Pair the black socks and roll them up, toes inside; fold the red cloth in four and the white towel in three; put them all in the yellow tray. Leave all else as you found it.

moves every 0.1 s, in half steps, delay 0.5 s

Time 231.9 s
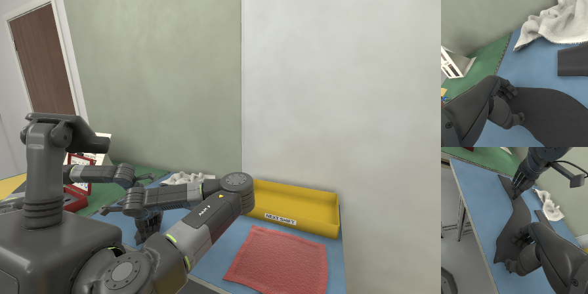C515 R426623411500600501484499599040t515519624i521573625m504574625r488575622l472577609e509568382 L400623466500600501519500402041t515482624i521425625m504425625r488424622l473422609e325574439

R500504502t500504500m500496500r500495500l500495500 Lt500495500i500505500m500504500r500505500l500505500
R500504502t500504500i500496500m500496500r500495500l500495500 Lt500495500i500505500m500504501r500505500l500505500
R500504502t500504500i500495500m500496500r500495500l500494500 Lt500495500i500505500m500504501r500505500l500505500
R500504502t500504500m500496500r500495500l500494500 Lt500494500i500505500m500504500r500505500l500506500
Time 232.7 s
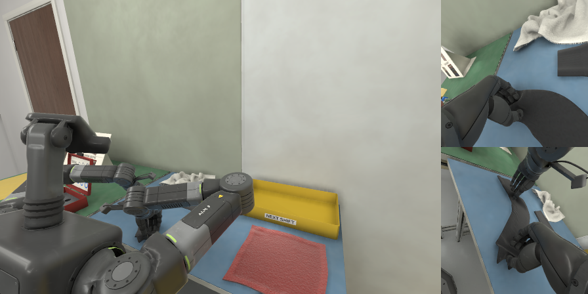C515 R426623414500600501484499599021t515528624i521564625m504564625r488561622l472564609e509568382 L400623466500600500519500402022t515474625i521437625m504436625r488438622l472435609e325574439

R500504502t500505500i500495500m500495500r500494499l501494500 Lt500493499i500505500m500505500r500506500l500506500
R500504500t500505500i500495500m500496500 Lt500494500i500505500m500505500r500506500l501506500
R500506500t500506500i500495500m500495500 Lt500494500i500506499m500505500
R500506502498498500500t500507500i500494499m500495500r500499500 Lt500493500m500505500
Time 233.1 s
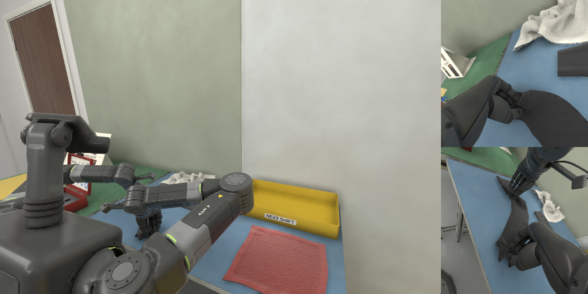C515 R426623414500600501484499599011t515533624i521558625m504559625r488554622l472556610e509568383 L400623466500600500519500402011t515469625i521443625m504443625r488444622l472442610e325574439

Rt500503499m500495500 L500504498t500494499i500503499m500501500
R500506500498500500500m500494500 Lt501488496i499507497m500503498
Rt500512497i500495499m500498499 Lt502482494i499510497m500504498
Rt501519495i499493498m500498498 Lt502480493i499510496m500505498
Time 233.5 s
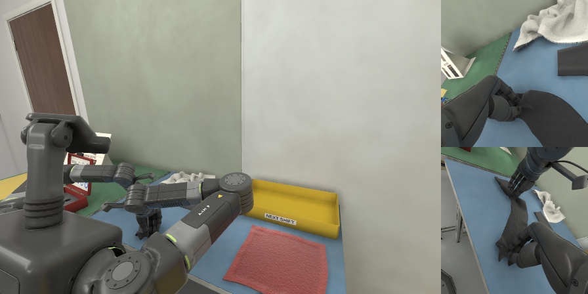C515 R425623416500600500484500599003t515536625i521553626m504554625r487548621l473550610e509568383 L400623466500600500518500402001t515465625i521448626m504448625r487451622l472449610e325574439

Rt502523493i499491497m500498498
hold
hold
R504492500 L502492500
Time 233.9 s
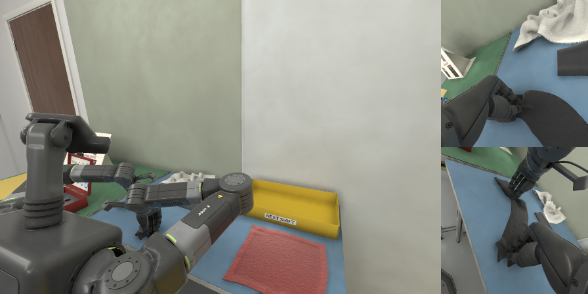C515 R425623416500600500484500599000t515534626i521549625m504549626r487547621l473549610e509568383 L400623466500600499518499402000t515464626i521451625m504450625r488453622l473451610e325574439

R508476501t501518494i499492497m501497498 L506476501t501484495i499509497m501503499
R517454504t501515495i499493497 L517452506t501486496i499508497m501502499
R527438507t501512497i499493498m500497499 L529436509t501488496i499507497
R543438512t501511497i499494498m500497499 L548438515t501489497i499506498
R560450516t501510497m500497499 L565450521t500490497m500502499
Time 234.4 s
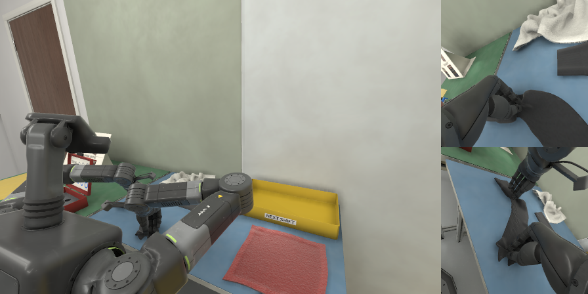C515 R425623416499600500484500599000t515537626i522551626m504551625r487547621l473549610e508568383 L400623466500600499518499402000t515463625i521450626m503452625r488453622l473451610e325574439

R570460519t501509497i499494498 L577462526i499505498
R576466520t501509497 L583468528t500491497m500501499e581476510
R578474514500502500500t501508498m500498499 L585474523502504500500
R579484508e542508441 L586482517502508500500t501491498i500504499
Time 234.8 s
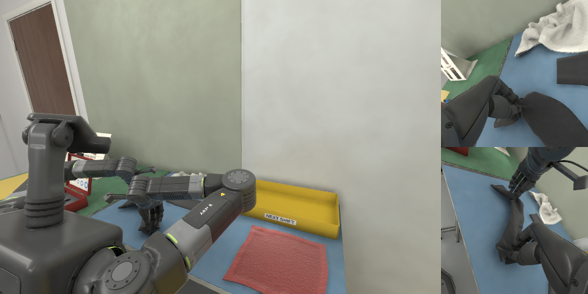C515 R427617417500600499484501599000t514538625i522551626m504552626r487547621l473549610e511564380 L402617467500600499518499402000t515463626i522451625m504451625r488453622l473451610e329570440

R580496500500504498500i499496499e544512437 L587494509502516498500m500501500
R582504494500506498500e540516436 L589504501502522498500
R581510488500506500500e537522432 L588512497502524498500
R581516484502506500500 L590516493502522500500
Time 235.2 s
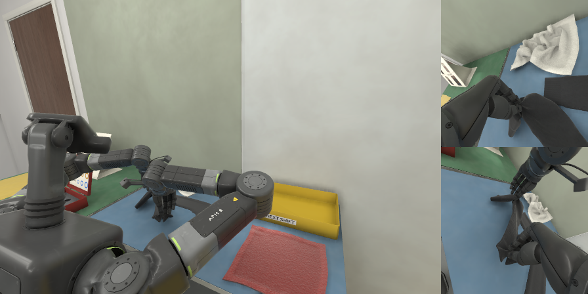C515 R440607421499600499484501599000t514538626i522551626m504552626r487547621l473549610e521563369 L416607472499600499518499402000t515464626i521451625m504451625r488453622l473451610e344565442

R576528480 L581526486502516500500
R568534477500504498500 L572534478502512498500
R556544476 L556546474
R540548478 L538548474e537522492
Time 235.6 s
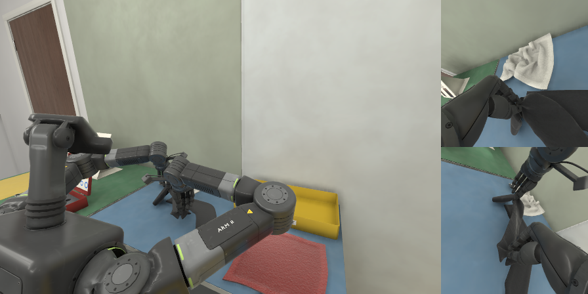C515 R459605422500600499487501599000t514538626i521551626m504552626r487547621l473549610e529565356 L437605475499600499507499400000t515464626i522451625m504451626r488453622l473451610e360564442

R520546484 L518546478500500500500e520518496
R505538491 L502538484
R498528496 L493532491
R496516498 L492518497
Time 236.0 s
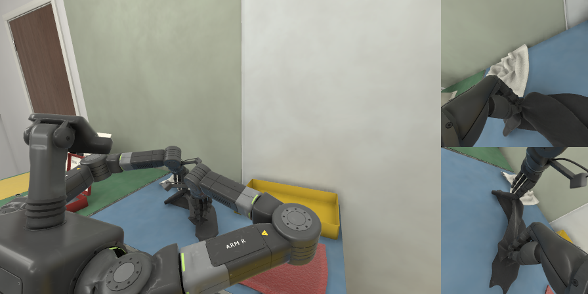C515 R476611418500600500490500599000t514538626i521551626m504552626r487547621l473549610e536571340 L455611473499600500494500400000t515464626i522451625m504451626r488453622l473451610e374567441

R496508498 L494506499
hold
hold
hold
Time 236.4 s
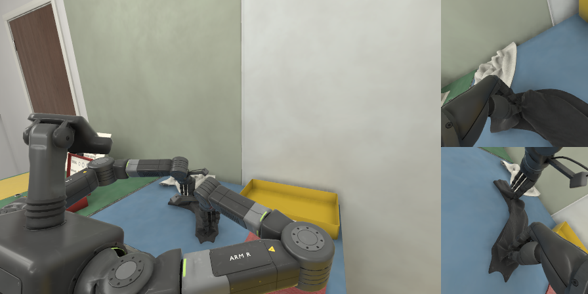C515 R482620415500600500490500600000t514538626i521551626m504552626r487547621l473549610e538576333 L460620468499600500494500400000t515463626i522451625m504451626r488453622l473451610e379572440

L498502498
R498500498 L498498500
hold
hold
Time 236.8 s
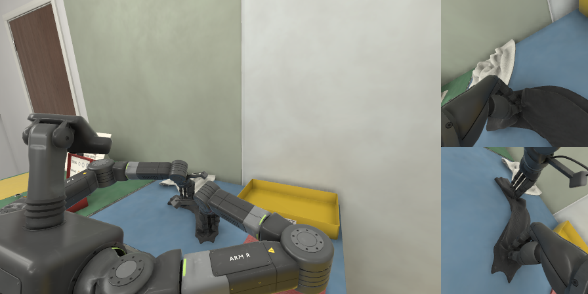C515 R482622415500600500490500600000t514538626i521551626m504552626r487547621l473549610e538577333 L460622468500600500494500400000t515463626i522451625m504451626r488453622l473451610e378573440

hold
L498498498
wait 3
R498500498498500500500t502507498m500499499r500501500l499501500 L496500500t500492498i499504499r500499500l499499500
Rt501498499i500506501m500507500r499510502l497509501 L494502499t500500499i500496501m500493501r499492501l498492501
R498498496494500501500t501484500i500519502m500519501r499523502l497524502 Lt500512499i500484502m500482501r499479501l497483501
R497498494492500499500t501475499i500527500m500523500r499530500l500530500 L494500501t500519499i500477501m500478501r499475501l499477500
R497496494492500499500t501477499i500527499m501524499r501520499 L494498503t500520499i499479499m500478499r501484499l502479499
R496500496490500499500t500488499i500523495m501518499 L492498503t500515499i499481497m500483498r501491498
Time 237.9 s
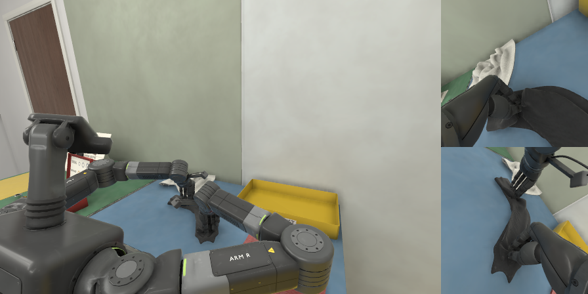C515 R482623415500600500490500600000t514538626i521551626m504552626r487547621l473549610e538577333 L460622468500600500494500400000t515463626i522451625m504451626r488453622l473451610e378573440

R498498496490500499500i500517495m501513499r501506499l502505499 L494496503t500510499i499486497m500488498r501495499
R498498496490500499500t500499500i500512496 L494494501t500501500i499491498r500496500
R497498494490500499500 L494492501t500497501i500501501m500501501
R497496494492500499500i500498502 Lt500492500m500500501r500501500
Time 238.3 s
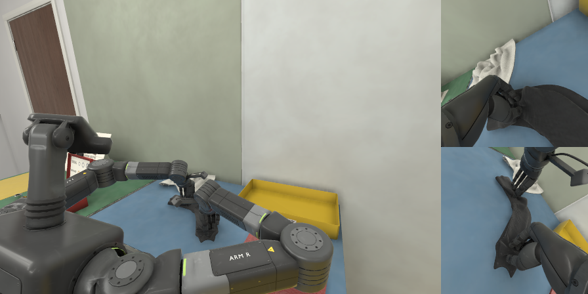C515 R482622414500600496490504599026t515524626i521563628m504568626r486569623l470571611e538577334 L459622468500600500494500400020t515472625i522438627m504436626r486434623l470434611e378573440

R497498492i500493504m500500501 L496492500t500487499i500507501m500502501r500501500
R497500490i500492503m499498501 L494490501t500499500i500502501r500499500
R499500488502500500500i500493501m499496501 L494488499t500500501i500501500r500502500l500502500
R499500486504500500500i500495501m500496501 L492484499t500506500i500501500m500504500r500499500l500499500
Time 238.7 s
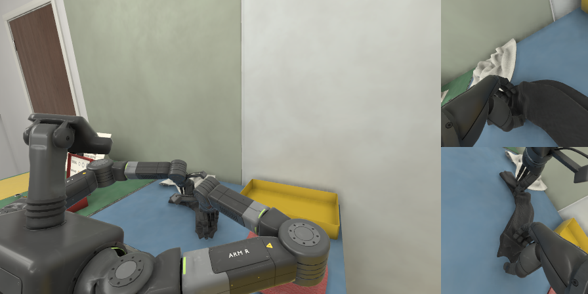C515 R482622413501599490490510599060t515512624i521588622m505586624r488581622l472583610e537576336 L458622469499600500494500400054t515487624i520418623m504418624r488424622l473422610e377573441

R499500488506500501500i500496501m500497501 L485472495m500503500
R499500490506500501500m500498501 L477460488t500503500
R499500490508500501500i500498500m500498501 L468448481500502500500
R499500492508500501500m500498500 L459440476500504500500
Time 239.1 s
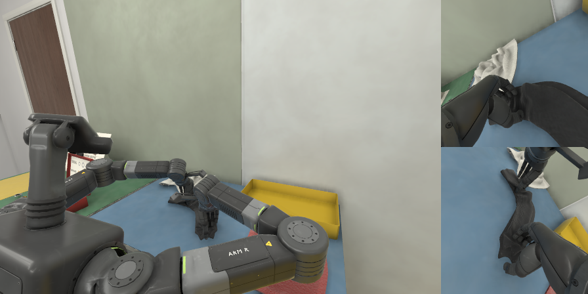C515 R482622412501599487490513599059t515512624i521585625m504587624r488582621l473584609e537575337 L458621469500600500494500400040t515477624i521423625m504420625r487424622l473422610e376572441

R497502494508500499500 L442442468500510500500e440466504
R497504494508500499500 L425448459498518500500
R497504494510500501500i500500499 L405454452498528500500
R498504496510500501500i500501499 L394460443498536500500
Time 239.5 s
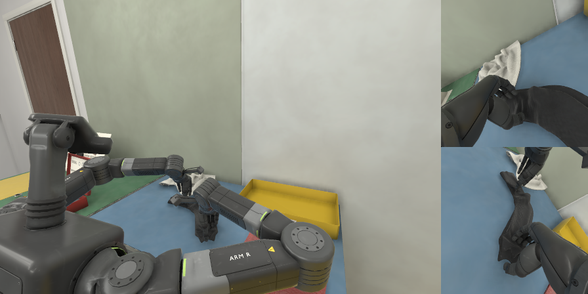C515 R482622410501600491490509599054t515512624i521580626m504582625r488582621l473584609e538576333 L455616468500600500494500400044t515482624i521424625m504423625r487423622l473421610e374570441

R498506496508500501500 L393462441500538500500
R498506496506500501500i500501500m500501500 L402466446500534500500
R500506496504500502500 L425474457498526502500e416496481
R500504498504500500500i500501500 L449484471498518502500
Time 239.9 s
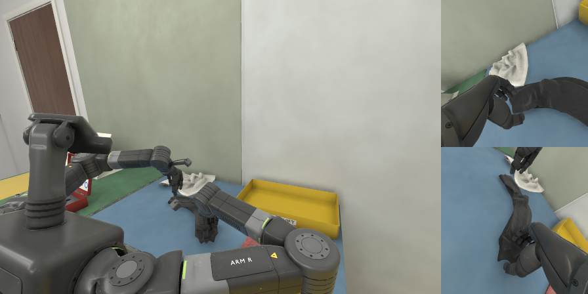C515 R482622409501600497490503599053t515512624i521579626m504581625r488582621l473584609e539577329 L444604461500600501486501401044t515483624i521424625m504423625r487423622l473421610e361563442

L476492486498510500500
R500506500 L494496497498504500500
L500498500
hold
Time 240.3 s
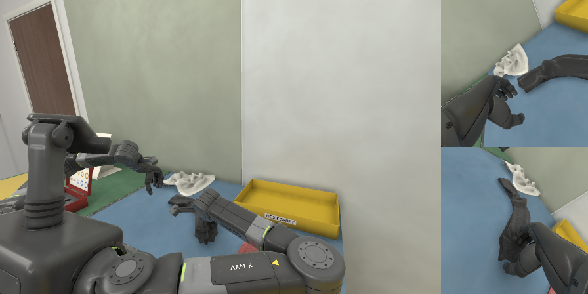C515 R482623409500600504490496599053t515512624i521580625m504581625r488582621l473584609e539579325 L423596450501600501462501407044t515483624i521424625m504423625r487423622l473421610e336563440

Ri500501501
hold
hold
L498498500
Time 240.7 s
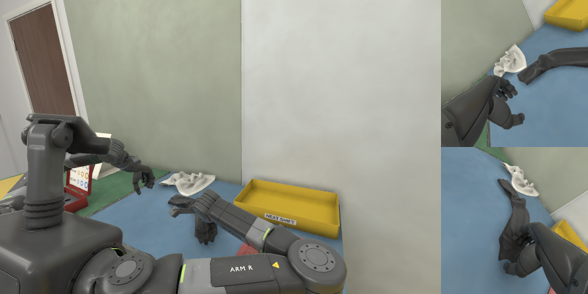C515 R482623409500600506490494599054t515512624i521581625m504581625r488582621l473584609e539579324 L416594446500600500454500411044t515483624i521424625m504423625r487423622l473421610e328563438

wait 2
Rt501501500m501501500
hold
Rt500505500i500495499m500495500r500495500l500496500
R498504502m499495500
R498504504i500495500m500495500r500495500l500497500
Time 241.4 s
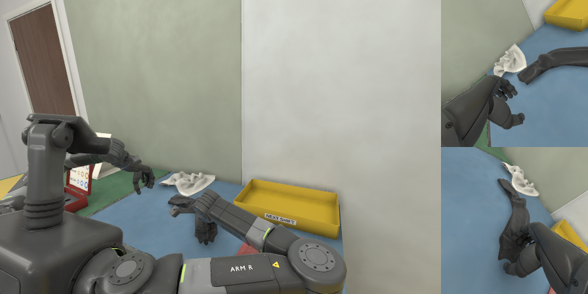C515 R482623409500600505490495599054t515512624i521581626m504581625r488582621l473584609e539579325 L416594446500600500454500411044t515483624i521424625m504423625r487423622l473421610e328563438

R499504506502500502500t500505500i500495500m500495500r500495500l500496500
R499504506504500502500t500505500m500495500r500495500
R498502504i500495500m500496500r500495500l500497500
R498504504t500506500i500496500m500495500r500495500l500496500
R501504506i500496500m500495500r500495500
R501502506504500500500t501506500i500495500m500496500r500495500l500496500
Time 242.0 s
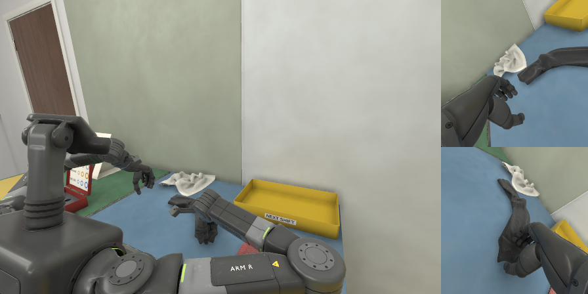C515 R482623409500600505490495599049t515513624i521577625m504577625r488577621l473580609e539579325 L416594446500600500454500411044t515483624i521424625m504423625r487423622l473421610e328563438

R498502504t501506500i500496500m500495500r500495500l500496500
R498504504t500506500i500496500m500496500r500495500l500496500
R499504506t500507500i500495500m500496500r500495500l500495500
R499504506504500500500m500495500r500495500l500495500
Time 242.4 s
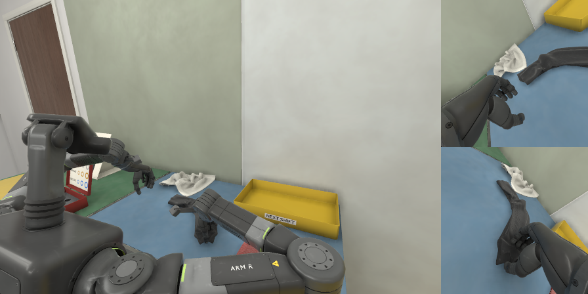C515 R481623410499600507490493599042t514514624i521571625m504570625r488570622l473574609e539579325 L416594446500600500454500411044t515483624i521424625m504423625r487423622l473421610e328563438

R499502506t500508500i500495500r500495500l500495500
R498504504t500508500i500495500m500495500r500495500l500494500
R499504506t500508500i500495500m500495500r500495500l500494500
R498504504502500500500t500508500i500495500m500495500r500495500l500494500
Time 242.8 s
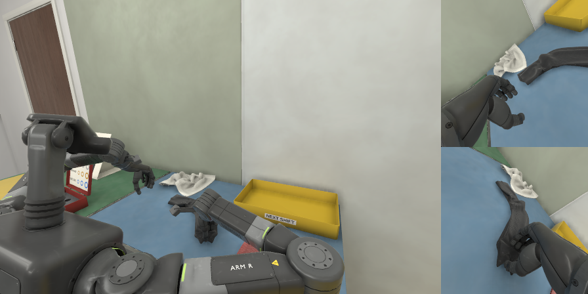C515 R481623412499600508490492599034t515517625i521566625m504565625r488564622l473569610e539580326 L416594446500600500454500411044t515483624i521424625m504423625r487423622l473421610e328563438

R498504504t500508499i500495500m500495500r500495500l500494500
R498504504504500502500t500509499i500494500m500495500r500495500l500494500
R499504506t500508500i500494500m500495500r500495500l500494500
R498502504t500506500i500494499m500495500r500495500l500494500
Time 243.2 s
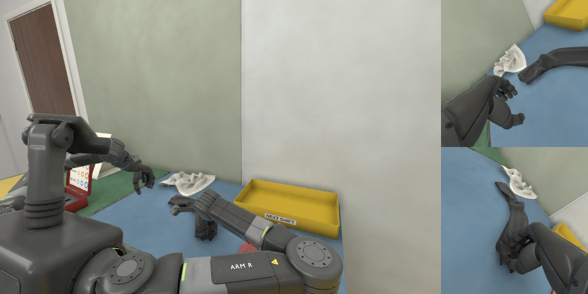C515 R481623413499600509490491599022t514523625i521560626m504559625r488557622l472562610e539580327 L416594446500600500454500411044t515483624i521424625m504423625r487423622l473421610e328563438

R498504504t500507500i500494499m500495500
R498504504502500500500t500509499m500495500
Rt500509498m500498499
Rt501516496i499493498m500496498
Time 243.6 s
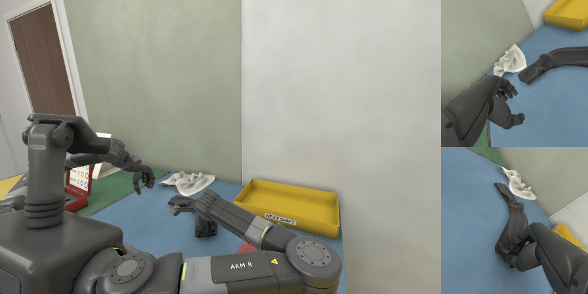C515 R481623414499599511490489599007t515531625i521553626m504553625r487551622l472554610e539580327 L416594447500600500454500411044t515483624i521424625m504423625r487423622l473421610e328563438

R500506500t502522493i499490496m501494497
Rt502522493
hold
R500498500
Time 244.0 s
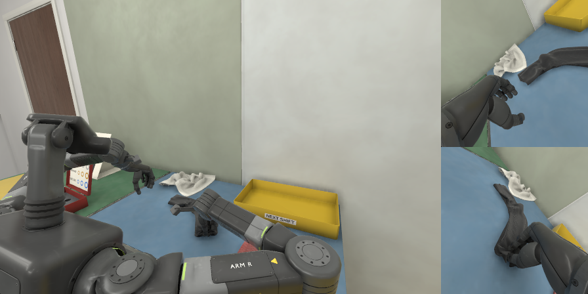C515 R481623415499599512490488599002t515532626i521549625m504549626r487547622l472549610e539580328 L416594446500600500454500411044t515483624i521424625m504423625r487423622l473421610e328563438

R500496502496500500500t501519494i497492496m500495497
R498492504492500499500t501517495i497493497m500495498
R499482510484500498500t501515496
R498470518474500497500i499493497
R497462530468500497500t501513496
R494464539465500496500m500496498
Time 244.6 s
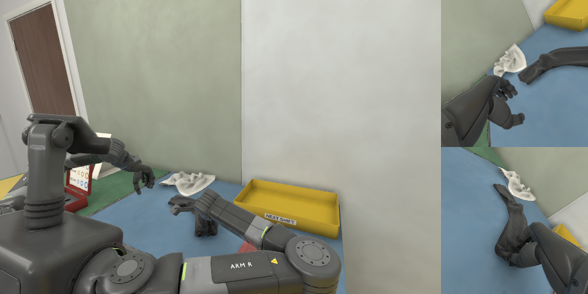C515 R481623415499599512490488599001t515533626i523549625m504550626r487547622l472549610e539580328 L416594447500600500454500411044t515483624i521424625m504423625r487423622l473421610e328563438

R493474547463500496500i499493498
R491486553463500496500t501513497
R492500555465500496500t501512497
R492512557467500495500
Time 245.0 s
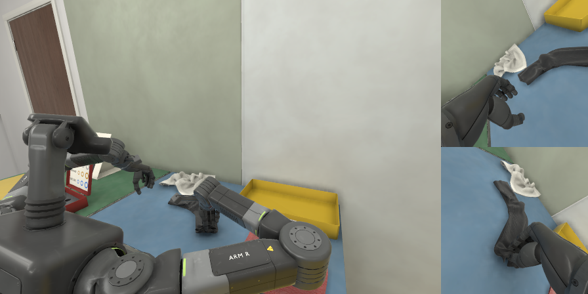C515 R481620417500600500490500600001t514534626i521550625m504550627r487547622l472549610e538577335 L416594446500600500454500411044t515483624i521424625m504423625r487423622l473421610e328563438

R495516547474500497500i499494498e453492571
R495514533482500498500
R498506516490500499500
hold
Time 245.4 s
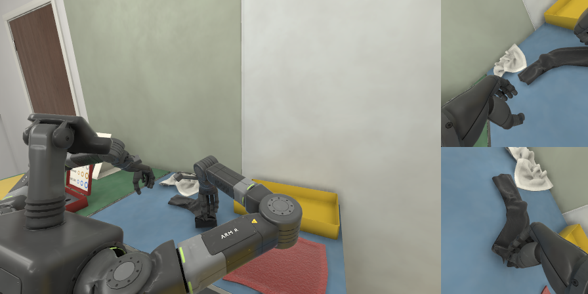C515 R480614427503595470490530595001t514533626i522549625m503550626r487547622l472549610e531571354 L416594447500600500454500411044t515483624i521424625m504423625r487423622l473421610e328563438

hold
hold
hold
R500498500
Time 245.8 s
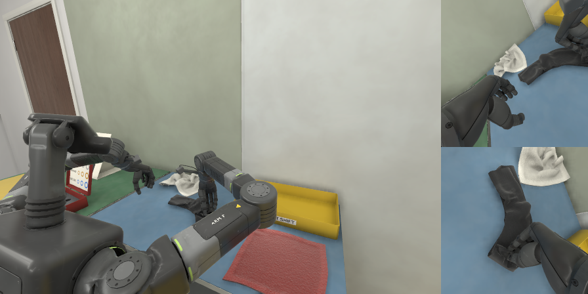C515 R479617436505589454491547588001t514533626i521549625m503550626r487547622l472549610e522569369 L416594447500600500454500411044t515483624i521424625m504423625r487423622l473421610e328562438

hold
hold
hold
hold
R500498500502500500500t501509497i500498499m500500499r500504500l499503500
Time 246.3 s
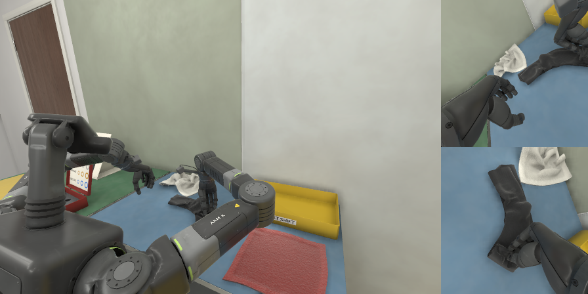C515 R479617436505588453491547588001t514533626i521549625m503550626r487547622l472549610e521570371 L416594447500600500454500411044t515483624i521424625m504423625r487423622l473421610e328563438

R500498502t501497499i501514503m500512501r499515502l498512501
R498498504506500499500t501486499i500525501m500520500r499523501l499525501
R499496508508500501500t501482499i500527500m501522499r500525500l501525500
R499496510508500501500i499518498m501513498r501515499
R499496510508500501500m500510499r501509499l502508498
R497496510510500501500i500503499l501504499
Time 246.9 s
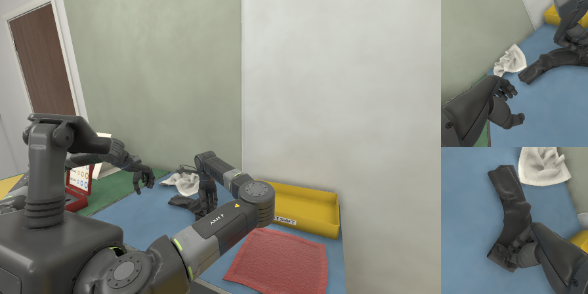C515 R479617436505589454491547588002t514533626i521549625m503551626r487549622l471551610e521570371 L416594447500600500454500411044t515483624i521424625m504423625r487423622l473421610e328563438

R499494508512502501500
R501490506514502501500
R500482502520500502500
R500474496528500503500 L498498496
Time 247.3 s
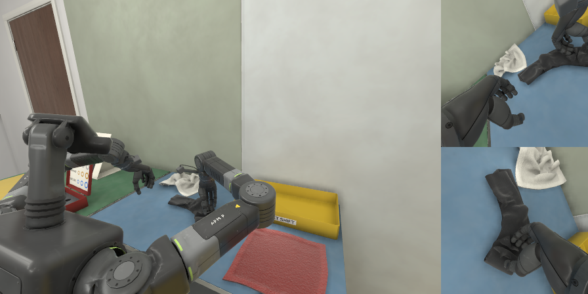C515 R479617439504591458491542590044t515516624i521576626m504573625r487576622l472578610e521570370 L416594447500600500454500411044t515483624i521424625m504423625r487423622l473421610e328563438

R501470488535500504500 L493498495
R502476478537500504500 L477498490
R503484468537500504500 L456498484
R504490457537500504500 L433498477
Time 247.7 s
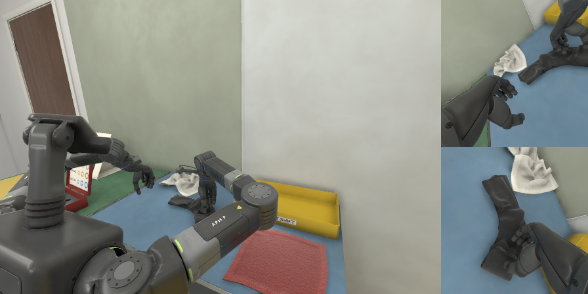C515 R479616441503594467491533594048t515515624i521578625m504578625r488578622l472581609e522570369 L416594447500600500454500411044t515483624i521424625m504423625r487423622l473421610e328563438

R505496451534500502500e536518418 L419498472
R503504449532500503500e530520419 L415498473
R501512454528500503500 L423498476
R501524468521500504500 L448498481
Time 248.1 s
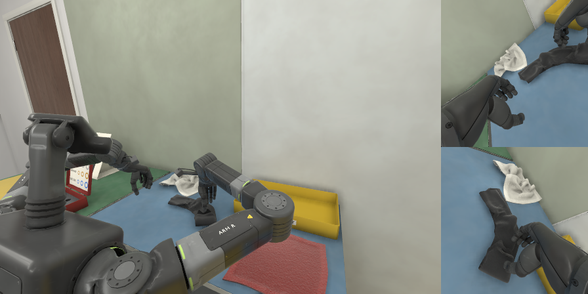C515 R479611439501600491491509599048t515515624i521578625m504578625r488578622l472581609e529571359 L413594445500600500454500411044t515483624i521424625m504423625r487423622l473421610e326563437

R502534482512500503500 L471498489
R503540492 L487498495
R502540496
R498532498 L500498498
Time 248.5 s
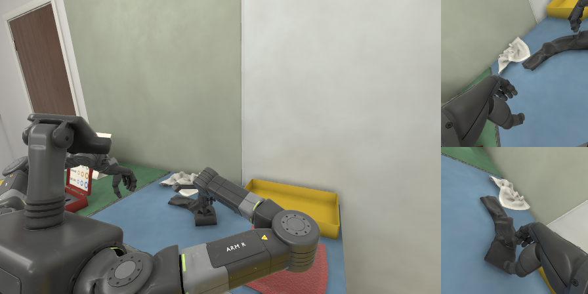C515 R480611430499599516491484598048t515515624i521578625m504578625r488578622l472581609e536575343 L396594440500600500454500411044t515483624i521424625m504423625r487423622l473421610e311566431

R498520498
R500508498
hold
hold
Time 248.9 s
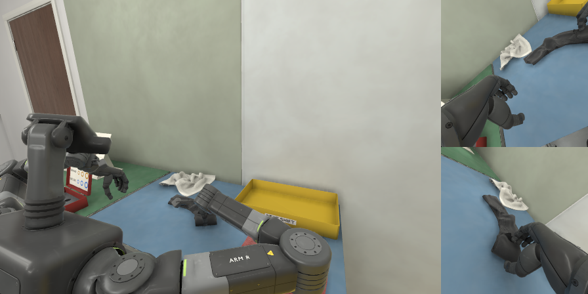C515 R480619427497597524491476597048t515515624i521578625m504578625r488578622l472581609e538581334 L391594438500600500454500411044t515483624i521424625m504423625r487423622l473421610e303568426

R500506500
hold
Rt500505500i500495500m500495500r500495500l500495500
R500506500
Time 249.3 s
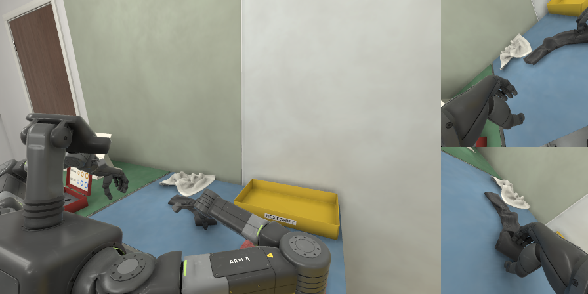C515 R480622427497597524491476597047t515516624i521578625m504578625r488578622l472581609e538583334 L391594438500600500454500411044t515483624i521424625m504423625r487423622l473421610e303567426

R500506502m500496500r500494500l500495500
Rt500504500i500496500m500496500r500494500l500495500
R500504502i500496500m500496500r500494500l500495500
R500504502t500503500i500496500m500496500r500494500l500495500
R500504502t500503500i500496500m500496500r500494500l500495500
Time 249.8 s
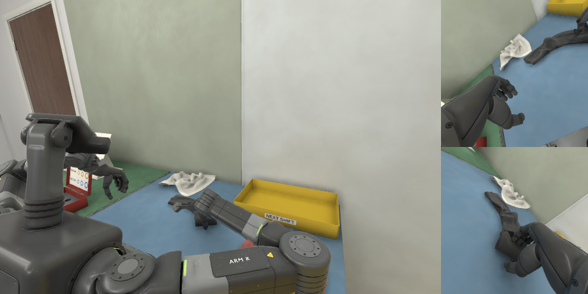C515 R480622427497597524491476597043t515517624i521575625m504576625r488576622l472578609e538583334 L391594438500600500454500411044t515483624i521424625m504423625r487423622l473421610e304568426

R500504502i500496500m500496500r500494500l500495500
R500504502t500503500i500496500m500496500r500494500l500495500
R500504502i500496500m500496500r500494500l500495500
R500506502t500503500i500496500m500496500r500494500l500494500
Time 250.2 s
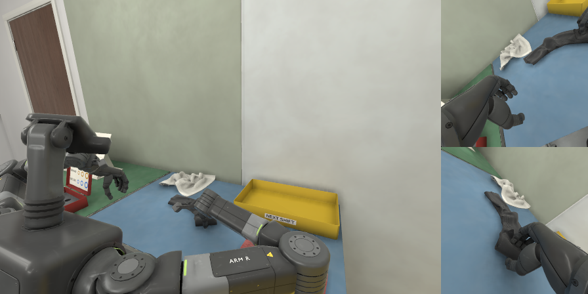C515 R480622428497597524491476597034t515521624i521570625m504570625r488568622l472572609e538583335 L391594438500600500454500411044t515483624i521424625m504423625r487423622l473421610e304568426

R500506502t500503501i500496500m500496500r500494499l500494500
R500506502i500496500m500495500r500494499l501494500
R500506502t500504500i500495500m500495500r500494500l501494500
R500506502t500505500i500495500m500495500r500495500l500494500
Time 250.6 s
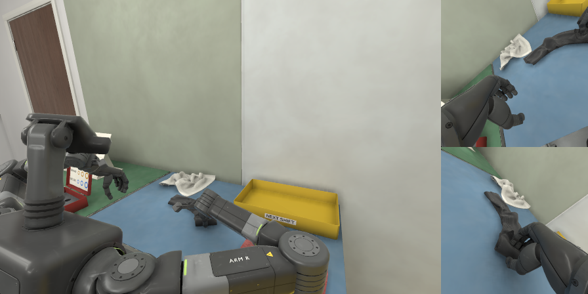C515 R480622428497597524491476597026t515525624i521566625m504566625r488561622l472565609e538583335 L391594438500600500454500411044t515483624i521424625m504423625r487423622l473421610e304567426

R500506502t500505500i500495500m500495500r500495500l500494500
Rt500505500i500494500m500495500l500494500
R500506500t499506500i500493500m500494500
R500508500t499507499i500492499m500494499
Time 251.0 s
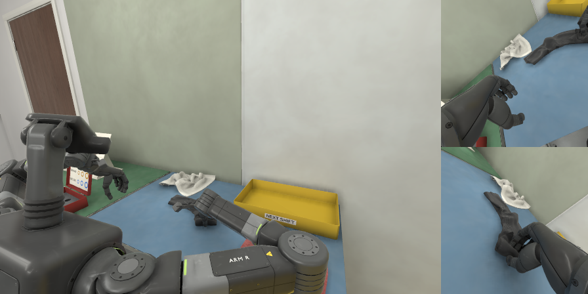C515 R480622429497597524491476597018t515528624i521561625m504560625r488553621l472558609e538583335 L391594438500600500454500411044t515483624i521424625m504423625r487423622l473421610e304567426

R500508500t500508499i499491498
R500508500i499494498m501497498
Rt501513497i499492497m501495498
Rt501518494i499490496m501494498
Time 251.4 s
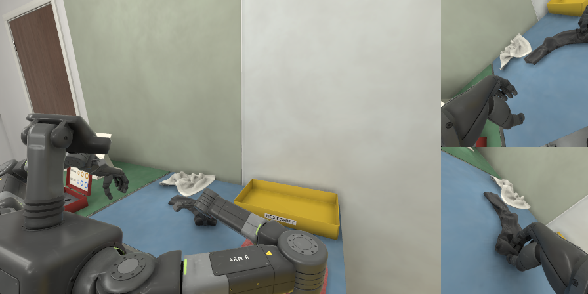C515 R480622429497597524491475597011t516531625i522557626m504556626r487548622l472550610e538583336 L391594438500600500454500411044t515483624i521424625m504423625r487423622l473421610e304567426

Rt501520494i499491497
Ri499491497m500494498
hold
hold
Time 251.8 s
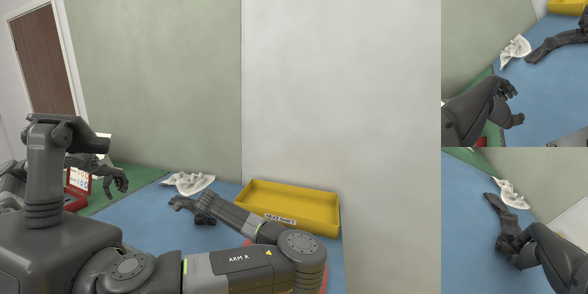C515 R480622430497597525491475596005t515532625i521551626m504554625r487548622l472549609e537583336 L391594438500600500454500411044t515483624i521424625m504423625r487423622l473421610e304567426

hold
R500496500494500499500t501518494
R502492504486498497500t501516495i499491497
R501482510476496496500t501514496i499492497m501495498
R500468516470496497500
R496458522465494496500t501513497i499493498
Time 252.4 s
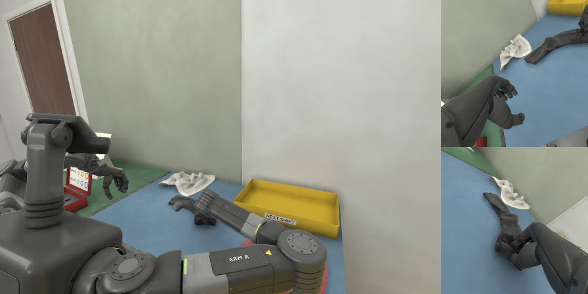C515 R480622430497597525491475596004t515533625i521551626m503553626r487548622l472549609e537583336 L391594438500600500454500411044t515483624i521424625m504423625r487423622l473421610e304567426

R495460529463492494500t501513497
R492468537465490494500t501513497m500497499
R490476541465488494500
R489490545465488494500
